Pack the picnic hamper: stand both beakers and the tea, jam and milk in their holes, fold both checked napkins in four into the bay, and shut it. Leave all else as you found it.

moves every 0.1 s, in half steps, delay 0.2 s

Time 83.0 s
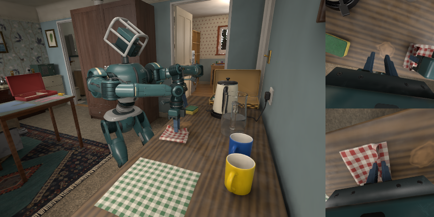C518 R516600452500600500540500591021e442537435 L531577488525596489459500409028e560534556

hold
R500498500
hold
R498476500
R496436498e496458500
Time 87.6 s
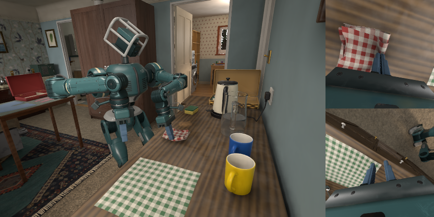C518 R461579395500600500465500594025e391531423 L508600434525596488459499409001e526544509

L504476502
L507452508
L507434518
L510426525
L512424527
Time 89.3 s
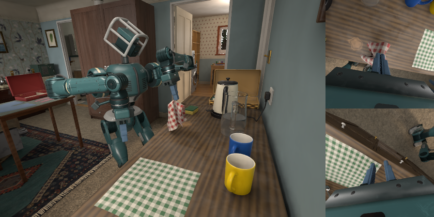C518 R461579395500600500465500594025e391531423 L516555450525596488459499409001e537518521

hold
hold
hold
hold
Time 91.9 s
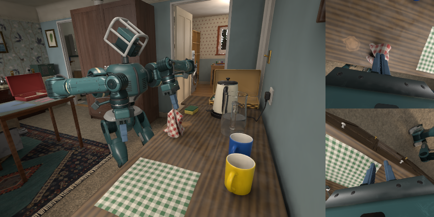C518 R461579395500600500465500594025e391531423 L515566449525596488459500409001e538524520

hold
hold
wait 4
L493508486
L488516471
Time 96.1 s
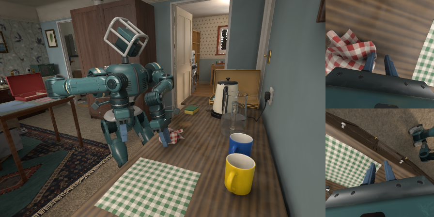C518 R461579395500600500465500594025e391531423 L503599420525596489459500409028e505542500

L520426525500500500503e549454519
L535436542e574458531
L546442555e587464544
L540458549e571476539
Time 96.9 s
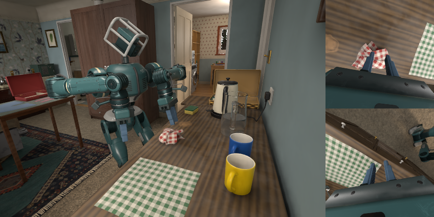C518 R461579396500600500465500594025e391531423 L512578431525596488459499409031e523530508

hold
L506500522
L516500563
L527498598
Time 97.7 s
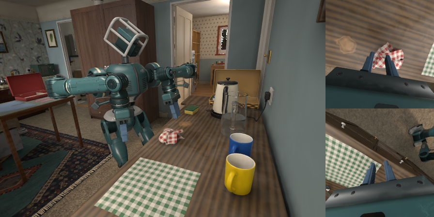C518 R462579396500600500467500594028e392531423 L518577453525596488459499409031e543529525

R581498573500534500500 L530498610
R581498573500536500500 L528498608
R581498573500536500500 L528498608
R581498573500536498500e573484513 L524500587
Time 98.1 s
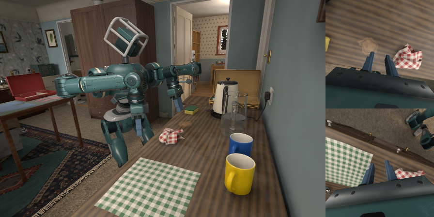C518 R479578411500600500490500599030e405530423 L524577476525596487459499409031e555529543

R581500573500536498500 L513500543502500500500
R579498571500536498500
R579500571502536500500
R581498571502536500500 L500500500
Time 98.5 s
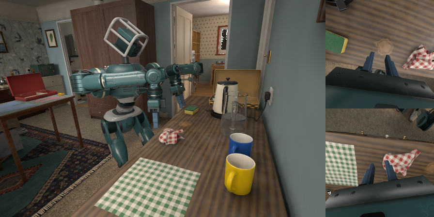C518 R496578426500600500516500599030e420527426 L527577487525596488459499409031e559530553

R581498573500536498500
R564500556500528498500
R532500528
hold
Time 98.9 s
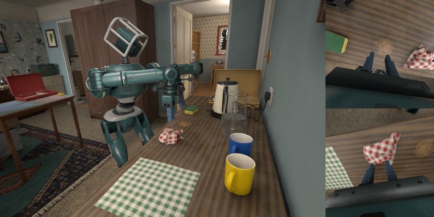C518 R512578440500600500539500592030e436526433 L527577487525596488459500409031e559530553

hold
R500500500500500500500
hold
hold
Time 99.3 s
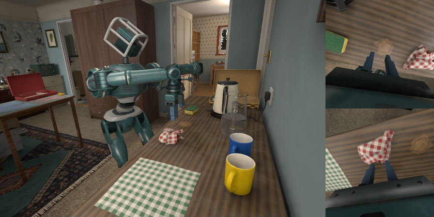C518 R512578440500600500540499592030e437526434 L527577487525596488459500409031e559530553

R500504500500514500500
R500508502500530500500
R500510504500538500500
R500510506500538500500
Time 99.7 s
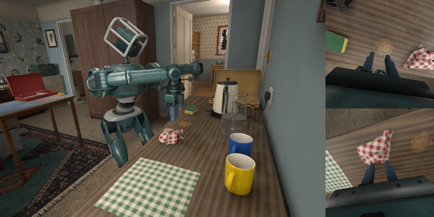C518 R513579441500600500549500587030e437526434 L527577487525596488459500409031e559530553

R502510506500536500500
R502510506500536500500
R502510504500536500500
R500510504500536500500
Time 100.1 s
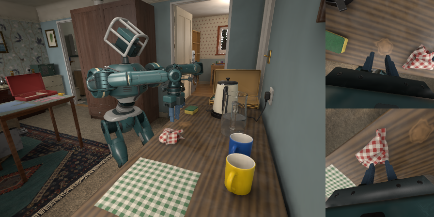C518 R513581442500600500571500571030e438527434 L527577487525596488459500409031e559530553

R500510504500536500500
R502510506500538500500
R502510506500538500500
R502510504500536500500
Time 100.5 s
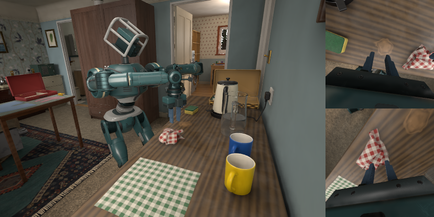C518 R513583443500600500587500549030e438527434 L527577487525596488459500409031e559530553

R500510504500536500500
R500508504500536500500
R502508506500536500500
R502510506500536500500
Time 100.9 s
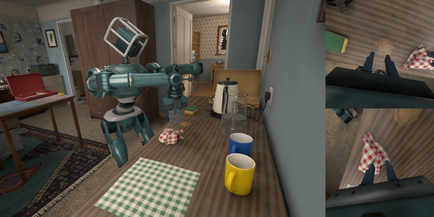C518 R513585444500600500597500525030e439528434 L527577487525596488459500409031e559530553

R502510506500536500500
R500510504500534500500
R500506502500522500500
hold
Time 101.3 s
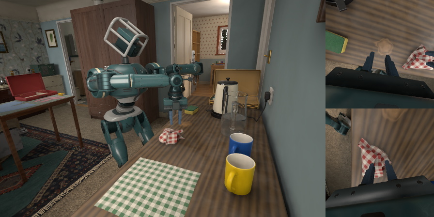C518 R514587445499600500600501499030e440528435 L527577487525596488459500409031e559530553

hold
R500524502502500498500
R500546502
R500548500
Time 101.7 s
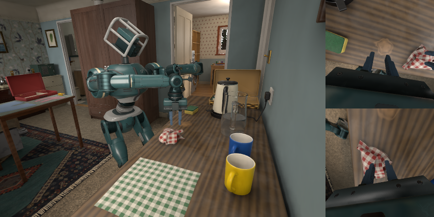C518 R514588445500600500600500495030e439529434 L527577487525596488459500409031e559530553

R502534500
R500526500500498500497
R500520500
R500512500
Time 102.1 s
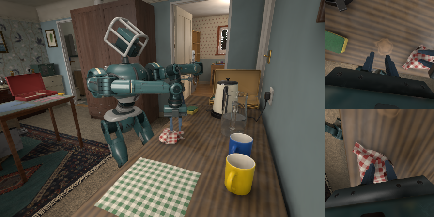C518 R514597445500600501600500495027e440533434 L527577487525596488459500409031e559530553

hold
hold
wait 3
R500500498501500512500
R500502498500500526500
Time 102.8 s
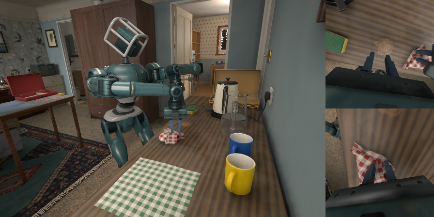C518 R514598445500600501600500496027e440534434 L527577487525596488459500409031e559530553

R500504498500500532500
R500502498500500532500
R500502496500502532500
R500500498502502530500
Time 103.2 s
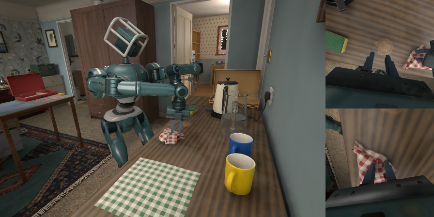C518 R514599445483599501598517496027e450535441 L527577487525596488459500409031e559530553

R500500500501500518500
hold
hold
R496500498500500500492
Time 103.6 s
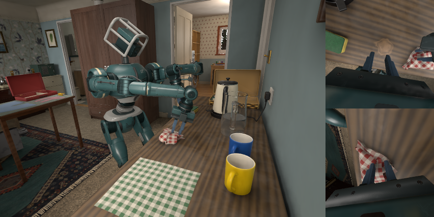C518 R514599445466594502594534496027e458537449 L527577487525596488459500409031e559530553

R494500500500500500490
R492500501500500500490
R492500501500500500492
R494498500
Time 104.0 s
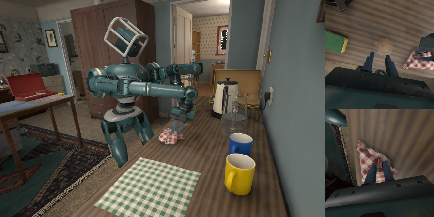C518 R513599445466594502594534496014e456537448 L527577487525596488459500409031e559530553

R494498500500500500495
R494496500
R494494500
hold
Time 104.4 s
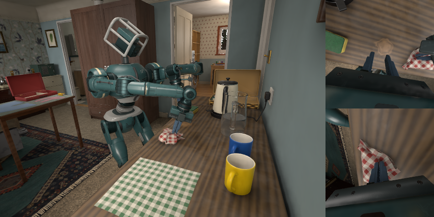C518 R511599445466594502594534496002e455537446 L527577487525596488459500409031e559530553

hold
hold
R498484494501488490500
R495466490505476480500
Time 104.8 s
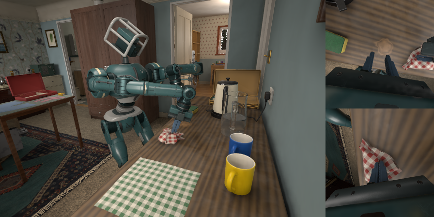C518 R511598445466594502594534496002e455536446 L527577487525596488459500409031e559530553

R493456486506470476500
R495460486506468476500
R495464484507466481500
R493470484505464488500
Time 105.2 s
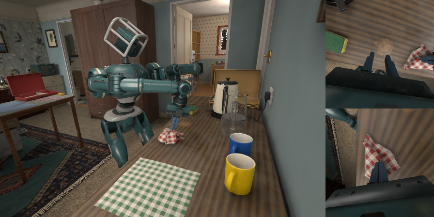C518 R510591443479598500597520513002e445531438 L527577487525596488459500409031e559530553

R493476482503464492500
R493480480504462494500
R492482478504460494500
R493482480502460494500
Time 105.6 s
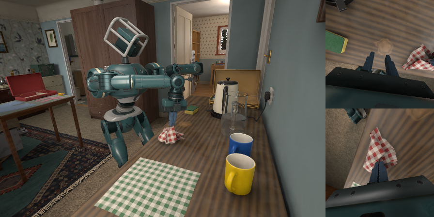C518 R509585439489599500592511538002e439528434 L527577487525596488459500409031e559530553

R493482480502462496500
R493482480502462496500
R490482479502460496500
R491482481504460494500
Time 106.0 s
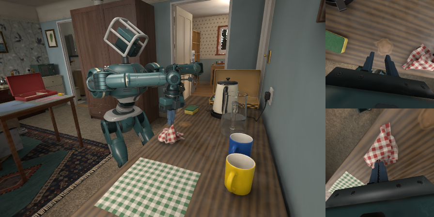C518 R507582435493600499578506562002e435527432 L527577487525596488459500409031e559530553

R493482480504460494500
R493482480502462496500
R493482480502460496500
R493484482502464496500
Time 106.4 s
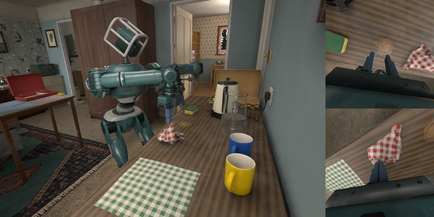C518 R505578431497600500557502582002e431527430 L527577487525596488459500409031e559530553

R495490488502476496500
hold
hold
hold
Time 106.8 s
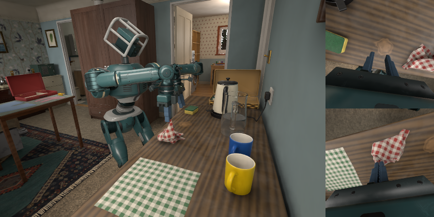C518 R504575428500600501538499592002e429526429 L527577487525596488459500409031e559530553

hold
hold
R495502488500484500500 L499500488504514502494
R490502475500468500500e492496497 L498498476506530506500e497496490
R488502467500462500500 L500498468509536507500
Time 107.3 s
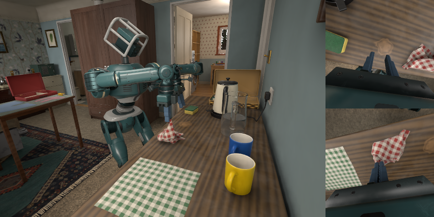C518 R504575427500600501535499594002e429527429 L527577486525596488456501410026e558530553

R490502469498462500500 L500498468508536505500
R490502471498462500500 L500498470508538505500
R490502469498462500500 L500498470508538505500
R488502469500462500500 L500498470509536507500
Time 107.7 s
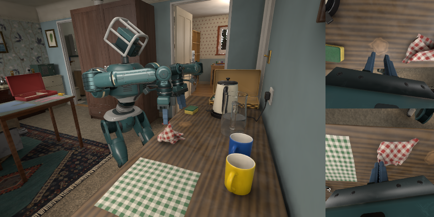C518 R502576421500600500511500599002e427526429 L527576480518598489436503423025e558530550

R488504471500460502500 L498498470509536507500
R490504471498460502500 L500498470508536505500
R490504471498462500500 L500498470508538505500
R490506471500462500500 L498498470506536506500
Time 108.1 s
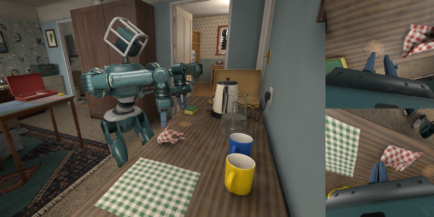C518 R499576414499600500479500598002e426528428 L527576473510599492416504446025e556531544

R490508471500462500500 L498500470506536506500
R492510472498460500500 L498500472508536505500
R492512472498462500500 L500500472509538507500
R492514474500462500500 L498502470508538505500e482496469
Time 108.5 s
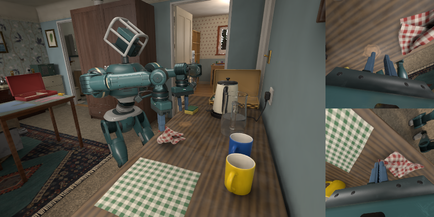C518 R497578408500600499453500588002e424529427 L526576467504600496405502470025e553532538

R492514474500462500500 L496502470506536504500
R492514474500460500500 L496502470502536502500
R492514474500460500500 L498502470500538500500
R492514474500462500500 L500504470500538500500
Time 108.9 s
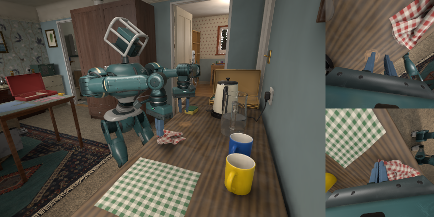C518 R495581403500600500431500572002e424531427 L525576461500600500400500497025e549531532

R492516474498462500500 L498504468500538500500
R492516474498462500500 L496506468500538500500
R492514476498464502500 L494506470500538500500
R495508484500476500500 L494506470500538500500
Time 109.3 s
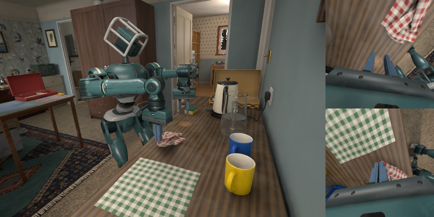C518 R494584397500600499413501550002e424533426 L525577455500600500403500524025e545532526

R500504494500490500500 L496506470498538500500
L496506470498538500500
L496506468500538498500
L494506468500538498500
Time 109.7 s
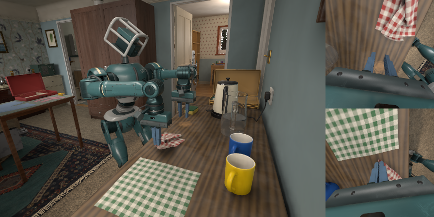C518 R493585395500600499409501541002e424533426 L524578448500600500413500550025e541533521

L494506470500538500500
L496506470498538500500
L496506470498536500500e475496480
L497504480500522500500
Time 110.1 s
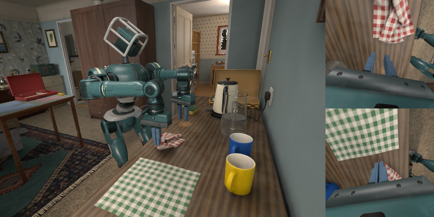C518 R493585395500600499409500541002e424533426 L523579442500600500430500572025e535534516

L498500494500508500500
L500500500
hold
hold
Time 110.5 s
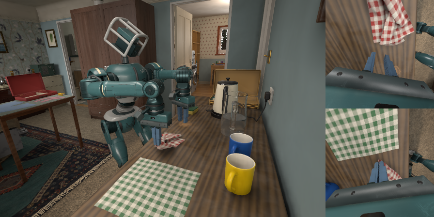C518 R493585395500600499409500541002e424533426 L522580440500600500438500579025e532533514

hold
L503522482500486500500
L505544462500472500500
L505556454500464498500
L505554458500466498500
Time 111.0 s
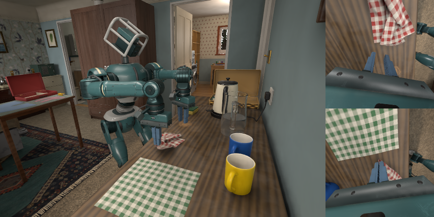C518 R493585396500600499409501541002e424533426 L523583437500600500433500574025e528535511

L504552474500478500500
L501550490500492500500
L496540500
L492528505
